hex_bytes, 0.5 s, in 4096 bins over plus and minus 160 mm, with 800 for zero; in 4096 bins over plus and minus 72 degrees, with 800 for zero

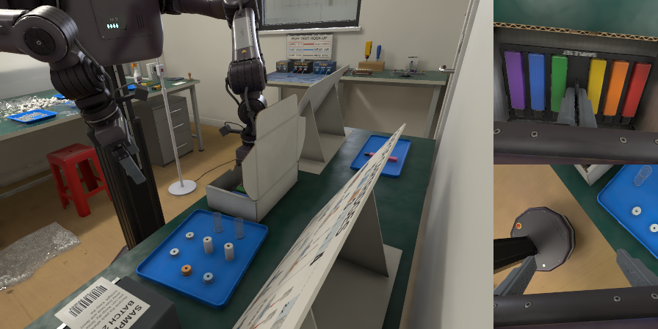R -268 270 566, 17 95 26, 39 17 -91, 110. L 4 398 663, 0 100 0, 55 0 83, 3. Base. Camera 1232, -3 46 89, 100 6 0

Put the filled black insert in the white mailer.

8BF85E7CC7C27205D5000800800800800800800FFF800800800
